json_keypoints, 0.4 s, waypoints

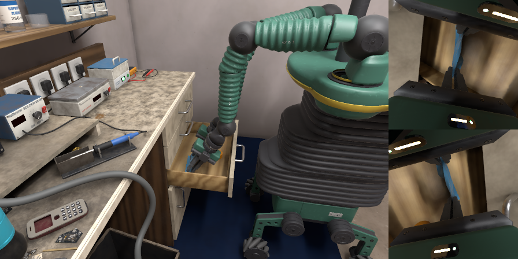R 545 45 48, 53 1 -85, 85 1 53, 3. L 543 154 47, 53 1 -85, -85 -1 -53, 8. Base. Camera 361 909 713, 18 -84 -52, -98 -20 -2
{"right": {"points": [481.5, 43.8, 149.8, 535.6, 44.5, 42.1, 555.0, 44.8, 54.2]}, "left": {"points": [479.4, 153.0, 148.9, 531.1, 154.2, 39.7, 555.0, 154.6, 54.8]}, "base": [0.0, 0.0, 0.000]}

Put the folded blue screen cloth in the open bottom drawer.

{"right": {"points": [469.3, 43.3, 144.1, 505.6, 43.8, 29.1, 528.0, 44.1, 38.8]}, "left": {"points": [466.6, 152.4, 143.7, 502.4, 153.7, 28.4, 526.3, 154.1, 38.8]}, "base": [0.1, 0.0, 0.000]}
